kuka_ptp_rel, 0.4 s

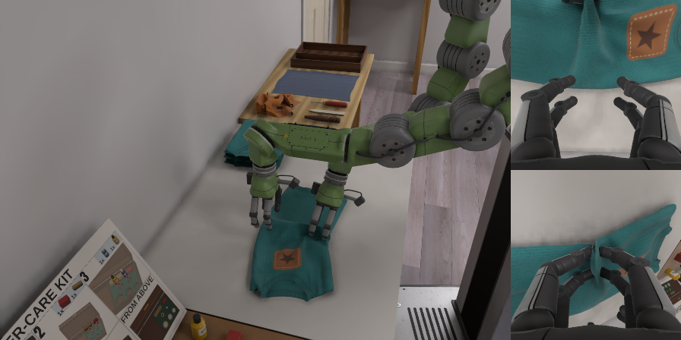R joints -32 -7 23 79 164 85 112, 464 88 30, 27 34 -90, 20 89 40, 4, tips 18 -10 144, 18 10 144, -18 11 144, -18 -7 143. L joints -14 28 26 38 36 -111 -54, 605 64 74, 0 0 -100, 25 97 0, 60, tips 18 38 147, 18 -38 147, -18 -38 147, -18 38 147. Torso joints 771. Base. Camera 538 1052 916, 8 -82 -57, -100 -6 -5

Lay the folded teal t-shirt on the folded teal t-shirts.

R: GRIP(0.0)
L: PTP_REL {A1 -0.75, A2 1.80, A3 -4.25, A4 -1.72, A5 -2.86, A6 5.85, A7 -2.12}
L: GRIP(60.4)
